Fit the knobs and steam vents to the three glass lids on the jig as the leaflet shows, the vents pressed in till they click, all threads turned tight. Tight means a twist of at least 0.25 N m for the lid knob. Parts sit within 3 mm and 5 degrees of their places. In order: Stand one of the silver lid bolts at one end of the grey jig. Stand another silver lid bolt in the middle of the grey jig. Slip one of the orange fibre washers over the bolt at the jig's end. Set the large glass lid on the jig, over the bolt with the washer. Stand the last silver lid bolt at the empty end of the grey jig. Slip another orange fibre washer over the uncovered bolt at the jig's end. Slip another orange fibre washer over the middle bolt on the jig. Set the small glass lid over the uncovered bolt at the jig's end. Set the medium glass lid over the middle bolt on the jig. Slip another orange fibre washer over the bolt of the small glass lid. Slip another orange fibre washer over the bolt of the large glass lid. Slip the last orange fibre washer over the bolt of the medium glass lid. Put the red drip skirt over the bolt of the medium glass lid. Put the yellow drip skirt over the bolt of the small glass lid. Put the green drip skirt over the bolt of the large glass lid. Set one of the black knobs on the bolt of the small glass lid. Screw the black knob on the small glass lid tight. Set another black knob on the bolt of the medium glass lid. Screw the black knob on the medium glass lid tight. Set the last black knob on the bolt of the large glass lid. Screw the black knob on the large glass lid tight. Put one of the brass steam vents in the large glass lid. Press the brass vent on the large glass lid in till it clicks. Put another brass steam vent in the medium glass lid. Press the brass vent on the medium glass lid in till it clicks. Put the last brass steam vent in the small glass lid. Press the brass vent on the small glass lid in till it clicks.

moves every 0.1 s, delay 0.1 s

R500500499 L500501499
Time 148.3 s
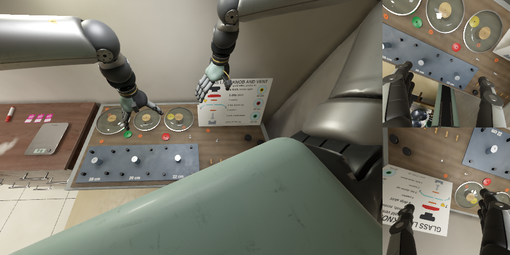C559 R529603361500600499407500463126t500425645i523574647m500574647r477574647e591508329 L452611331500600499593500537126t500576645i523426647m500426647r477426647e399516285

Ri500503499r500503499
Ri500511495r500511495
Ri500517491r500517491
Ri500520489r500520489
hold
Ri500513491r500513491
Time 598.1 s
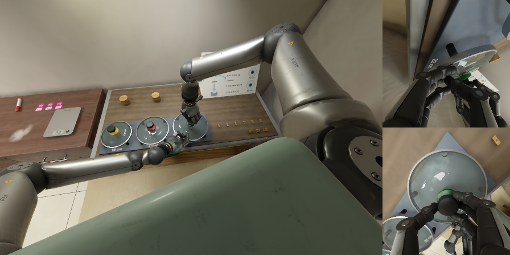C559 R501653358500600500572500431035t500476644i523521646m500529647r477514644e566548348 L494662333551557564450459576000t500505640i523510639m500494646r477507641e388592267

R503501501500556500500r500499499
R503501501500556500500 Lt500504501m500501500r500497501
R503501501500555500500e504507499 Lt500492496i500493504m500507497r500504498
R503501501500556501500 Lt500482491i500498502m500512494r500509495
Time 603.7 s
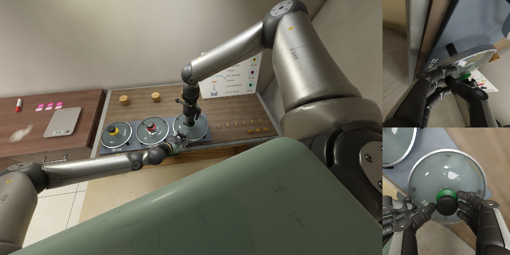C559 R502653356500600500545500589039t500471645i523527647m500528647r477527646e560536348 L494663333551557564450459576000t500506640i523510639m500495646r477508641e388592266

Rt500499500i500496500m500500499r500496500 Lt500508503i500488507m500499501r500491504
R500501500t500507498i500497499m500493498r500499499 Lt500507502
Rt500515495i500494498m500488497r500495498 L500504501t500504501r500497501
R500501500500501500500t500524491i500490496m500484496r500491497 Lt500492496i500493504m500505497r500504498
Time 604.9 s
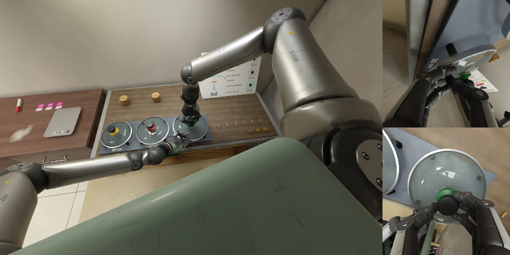C559 R501653356500600500588500547036t500476644i523521646m500529647r477516645e562540348 L494663333551557564450459576000t500509641i523510639m500495647r477502644e387592267

R501501502500555501500t500518494i500491497m500483496r500498499 L500504501t500497498i500491505m500503498r500501499
R501501502500555500500t500520493i500490497m500482496r500496499 Lt500486493i500495503m500509496r500507496
R501501502500555500500t500522491m500481495e503508500 Lt500478489i500499501m500513494r500511494
R502501502500556500500 Lt500482491
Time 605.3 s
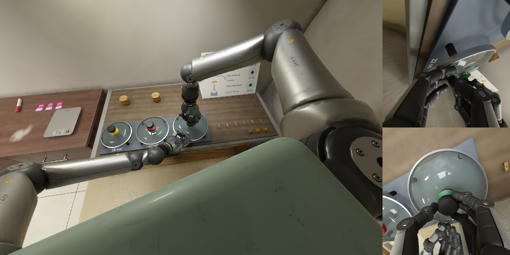C559 R501653357500600500594500466036t500476644i523520646m500529647r477515644e565546348 L494663333551557564450459576000t500510641i523509639m500496646r477500645e387592267

R502501502500556500500 Lt500491496i500495504m500508497r500502499
R503501502500555501500t500521492 L500504501t500499499i500492505m500505498r500496502
R503501502500556501500e506508499 Lt500506502i500489507m500502500r500492505
R503501501500556500500 Lt500509503i500488507m500500501r500491505
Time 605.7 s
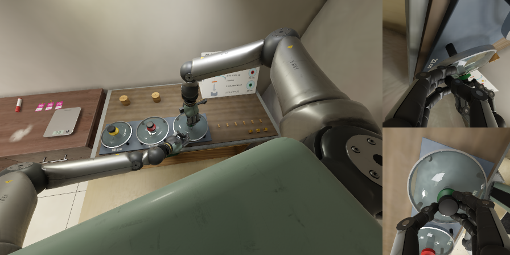C559 R501653358500600500539500408035t500477644i523521646m500530647r477514644e567551348 L494662333551557564450459576000t500506640i523510639m500495646r477507641e388592267

R503501501500556500500
R504501501500555501500 Lt500504501r500497501
R504501500500555501500e504503499 Lt500492497i500493505m500506498r500504498
R503501499500555500500e501496500 Lt500481491i500498502m500511495r500510495
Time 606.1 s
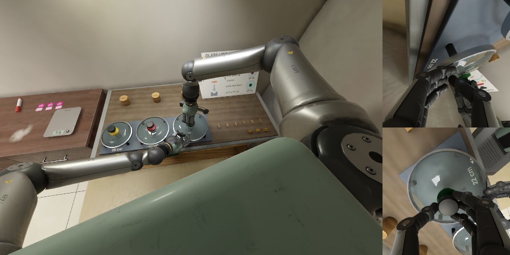C559 R502653358499600500457500410035t500477644i523521646m500530647r477514644e569555347 L494663333551557564450459576001t500513642i523509639m500495647r477498646e388592267

R503501499500556500500 Lt500479489i500499501m500513494r500511494
R503501499500556500500e501498500 Lt500486493i500497503m500509496r500506497
R503501499500555500500e498494501 Lt500495497i500493504m500506497r500498500
R502501498500555500500t500520492i500489496m500480495r500497499 Lt500502501i500490506m500503499r500493504
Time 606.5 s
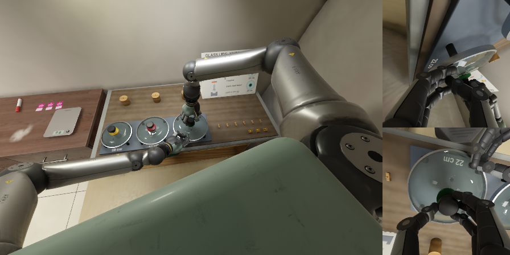C559 R502654358499600500404499471035t500477644i523521646m500530647r477514644e570555347 L494663333551557564450459576000t500506640i523510639m500496646r477508641e388592267

R502501498500555500500e500499500 Lt500508503i500488507m500499501r500490505
R501501498500555500500e499497500 Lt500508503i500488507
R501501498500555500500 L501504501t500506502i500488507
R500501498499556500500 Lt500497499i500491506m500503499r500501500
